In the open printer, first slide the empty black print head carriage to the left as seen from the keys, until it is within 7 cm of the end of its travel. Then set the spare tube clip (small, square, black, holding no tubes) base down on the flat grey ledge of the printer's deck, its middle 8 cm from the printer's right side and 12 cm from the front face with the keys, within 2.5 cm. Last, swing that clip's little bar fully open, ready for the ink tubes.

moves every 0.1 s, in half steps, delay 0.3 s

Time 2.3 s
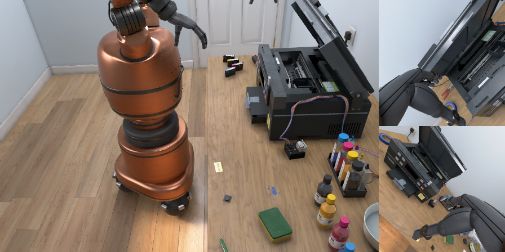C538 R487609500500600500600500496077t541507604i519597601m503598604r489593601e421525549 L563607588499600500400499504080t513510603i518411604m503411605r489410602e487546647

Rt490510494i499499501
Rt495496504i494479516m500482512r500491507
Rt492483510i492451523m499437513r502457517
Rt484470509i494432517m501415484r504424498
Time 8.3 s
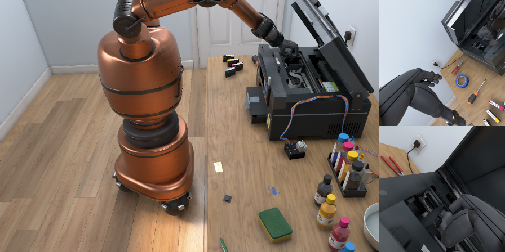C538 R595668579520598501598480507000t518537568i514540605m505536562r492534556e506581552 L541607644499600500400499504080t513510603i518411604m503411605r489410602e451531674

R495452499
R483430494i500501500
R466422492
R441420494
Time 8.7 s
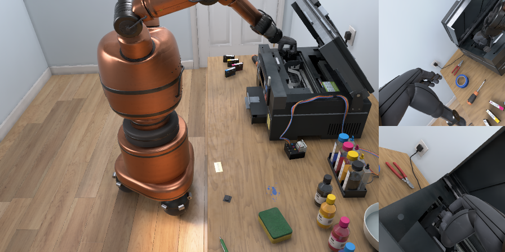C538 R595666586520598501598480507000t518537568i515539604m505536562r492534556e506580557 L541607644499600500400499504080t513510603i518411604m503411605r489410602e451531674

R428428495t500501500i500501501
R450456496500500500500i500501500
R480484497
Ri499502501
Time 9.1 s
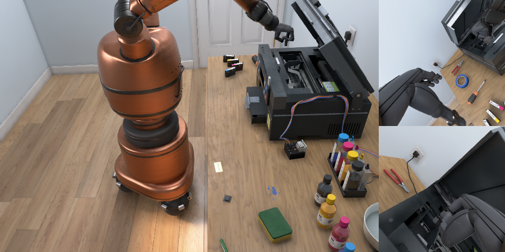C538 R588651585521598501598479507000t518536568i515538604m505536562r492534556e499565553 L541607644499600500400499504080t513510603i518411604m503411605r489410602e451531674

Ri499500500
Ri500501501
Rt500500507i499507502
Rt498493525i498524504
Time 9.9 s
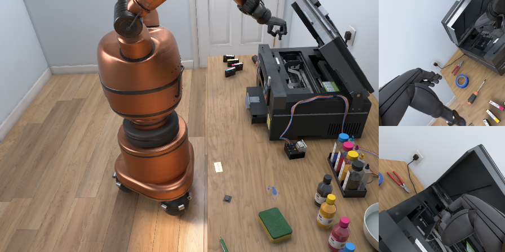C538 R582645584521598501598479507000t517537576i514547607m505536562r492534556e494559550 L541607644499600500400499504080t513510603i518411604m503411605r489410602e451531674

Rt500489498
hold
Rt500498499
hold
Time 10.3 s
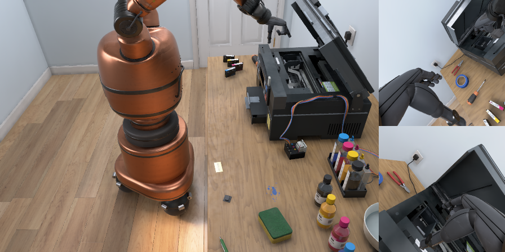C538 R582645584521598501598479507055t513494605i513587605m505536562r492534556e494559550 L541607644499600500400499504080t513510603i518411604m503411605r489410602e451531674

R493498488500502500500t500506501i500493500
R473498453501504502500t500511499i500484493
R454498420499508503500t500514493i500484489
R446496404499510503500t500514487i500488488
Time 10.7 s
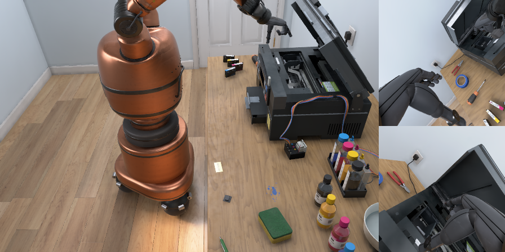C538 R582645584521598501598479507060t513490603i513589604m505536562r492534556e494559550 L541607644499600500400499504080t513510603i518411604m503411605r489410602e451531674

R444496405500508504500t500510488i501491493
R445498407500508504500t500510492i500497497e454472448
R445498407500510504500t500508497i500497499e453474453
R446498404500510504500t500505499i500496500e451478454
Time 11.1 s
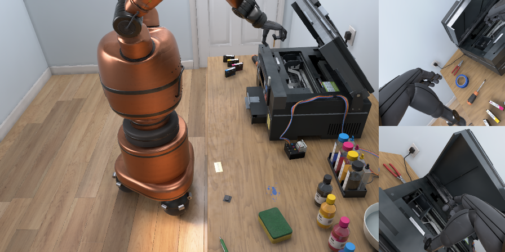C538 R574645570519598500598481502036t513505598i513571594m505536562r492534556e489555540 L541607644499600500400499504080t513510603i518411604m503411605r489410602e451531674

R446498404500508504500i500496499r500500499
R446496404500508504500t500498500i500499500
R445496407499510505500t500502500i500496499
R445496407498510504500t500498500i500500501
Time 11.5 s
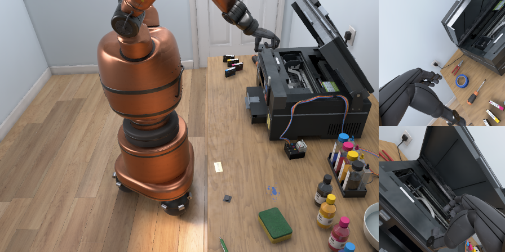C538 R562644550517599499599483495023t513515591i513565592m505536562r492534556e479550529 L541607644499600500400499504080t513510603i518411604m503411605r489410602e451531674

R445498407499508503500t500503499i500496499
R447498406500508504500t501500500i500501500r500500501e445496460
R447498406500510504500i500501500e443500461
R447498406500510504500e443502461
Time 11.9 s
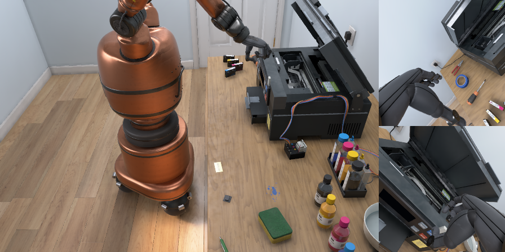C538 R550644529514599497598486489021t513516591i514562591m505536562r492534555e467546520 L541607644499600500400499504080t513510603i518411604m503411605r489410602e451531674

R448504408499508503500e449508462
R454514407499508503500e457516460
R459528408500510504500e466528457
R467540413500510504500e475540452
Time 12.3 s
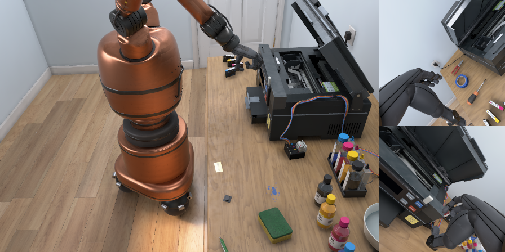C538 R538644509510599496598489482021t514516591i514562591m505536562r492534556e455546512 L541607644499600500400499504080t513510603i518411604m503411605r489410602e451531674

R472552415499510503500
R475560415499508503500
R476564417499508503500
R478566416499510503500
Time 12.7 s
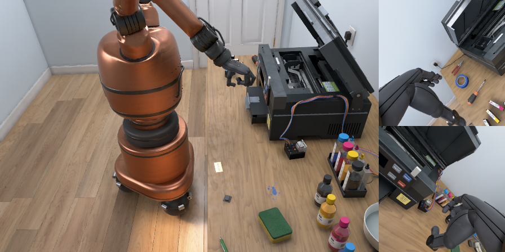C538 R530649490507600496597492476021t514516591i514563591m505536562r492534556e447552502 L541607644499600500400499504080t513510603i518411604m503411605r489410602e451531674

R478566416499510503500
R476564417499508503500
R476564417499510505500
R476564417499510505500
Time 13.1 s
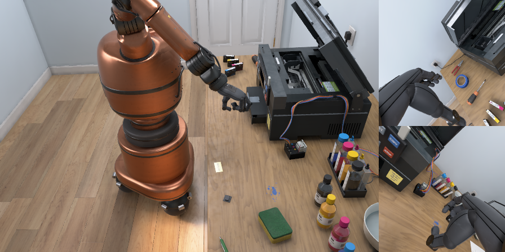C538 R525662471505600495595494469021t514516591i514563591m505536562r492534556e446564493 L541607644499600500400499504080t513510603i518411604m503411605r489410602e451531674

R480562420499508503500
R479564422499508503500
R481564426499508503500
R481564430499508503500
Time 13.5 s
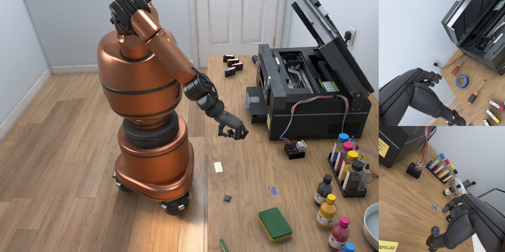C538 R519676453501600494593497463021t514516591i514563591m505536562r492534556e448576487 L541607644499600500400499504080t513510603i518411604m503411605r489410602e451531674

R482564432498508504500
R482564432498508504500
R485556442498508501500
R491532468
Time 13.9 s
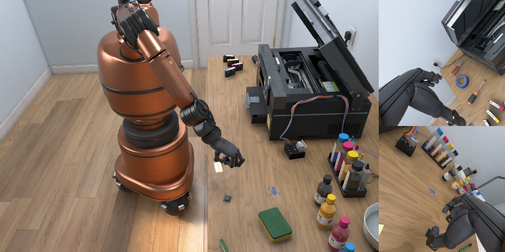C538 R515691437499600495591499458021t514516591i514563591m505536562r492534556e453590484 L541607644499600500400499504080t513510603i518411604m503411605r489410602e451531674

R497508490
hold
hold
hold
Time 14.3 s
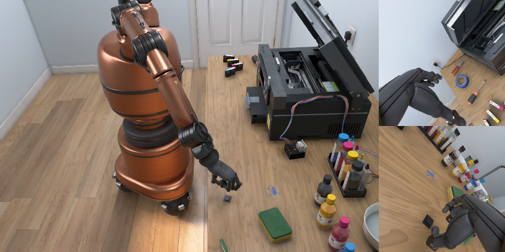C538 R512702426497600494588500453021t514516591i514563591m505536562r492534556e458605485 L541607644499600500400499504080t513510603i518411604m503411605r489410602e451531674

R502514499t499498500i499503500
R505530497t499497500
R505538497
R505534497i500501500
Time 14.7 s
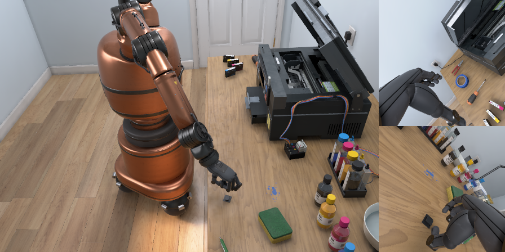C538 R512702425497600494588500453021t514516591i514563591m505536562r492534556e457605485 L541607644499600500400499504080t513510603i518411604m503411605r489410602e451531674

R503528498
R502522499
R500516500
R500514500
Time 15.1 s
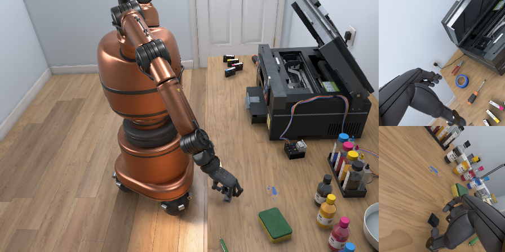C538 R513709425497600494588500453025t513513591i513565591m505536562r492534556e459613486 L541607644499600500400499504080t513510603i518411604m503411605r489410602e451531674

R500510500
R500508500
hold
hold
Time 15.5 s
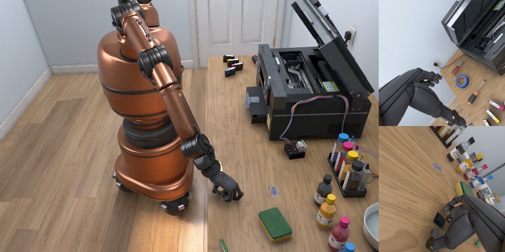C538 R513713425497600494588500453025t513513591i513565591m505536562r492534556e460618487 L541607644499600500400499504080t513510603i518411604m503411605r489410602e451531674

hold
R499498498t501505500i501496501
R501494497
R501494497i500495501
Rt500502500i500495500
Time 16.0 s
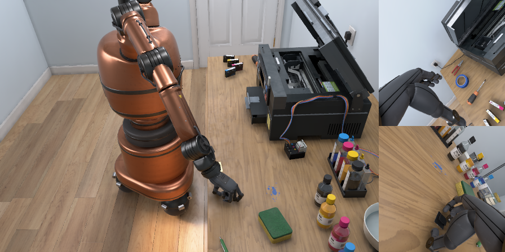C538 R513714424497600494588499453025t513513591i513565591m505536562r492534556e460620487 L541607644499600500400499504080t513510603i518411604m503411605r489410602e451531674

Rt500501500i500495500
Rt500501500i501495500
Rt501503500i501495500
Rt501504500i501495500
